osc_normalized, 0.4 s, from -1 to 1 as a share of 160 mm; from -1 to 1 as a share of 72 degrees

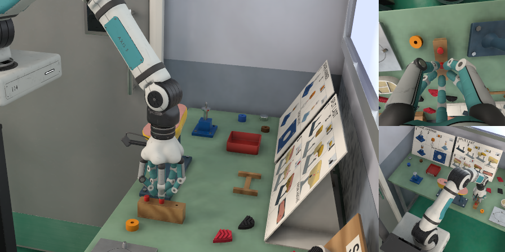R 621 -133 933, 0 0 -100, 84 54 0, 22, tips 0 -20 147, 18 -6 146, 11 15 147, -11 15 147, -18 -6 147. Base. Camera 924 -1108 1521, -22 90 -37, 97 25 3

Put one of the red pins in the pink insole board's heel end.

[-0.004, 0.001, -0.121, -0.003, -0.004, 0.000, 0.72, 0.000, 0.000, 0.000, 0.000, 0.000, 0.000, 0.000, 0.000, 0.000, 0.000, 0.000, 0.000, 0.000, 0.000, 0.000, 0.000, 0.000, 0.000]
